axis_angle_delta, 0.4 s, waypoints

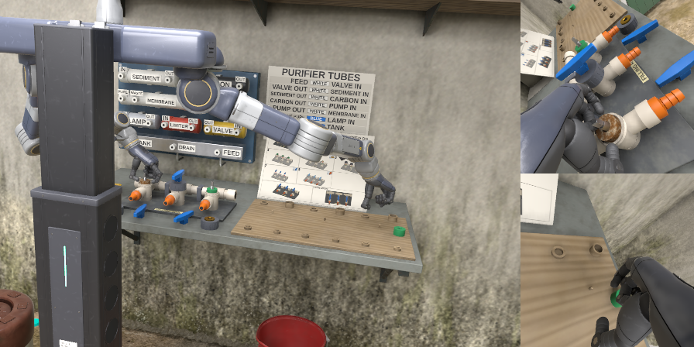R 497 -686 85, 0 0 -100, 71 -70 0, 29, tips 15 16 107, 16 78 108, 6 44 74, -10 40 66, -21 39 60. L 490 120 71, 0 0 -100, -1 100 0, 29, tips 16 -16 107, 16 -78 108, 6 -44 74, -10 -40 66, -21 -39 59. Base. Camera -1054 -605 582, 95 19 -26, 21 -97 7

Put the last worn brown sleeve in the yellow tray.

right position: 0.0 0.0 0.0; gripper: 3.0; thumb: 0.0 0.0 0.0; index: 0.0 0.0 0.0; middle: 0.0 0.0 0.0; ring: 0.0 0.0 0.0; little: 0.1 0.0 0.0
left position: -0.1 0.9 0.0; index: 0.0 -0.1 0.0; middle: 0.0 0.0 0.0; ring: 0.0 0.0 0.0; little: 0.0 0.0 -0.1
base: 0.0 -0.7 0.0
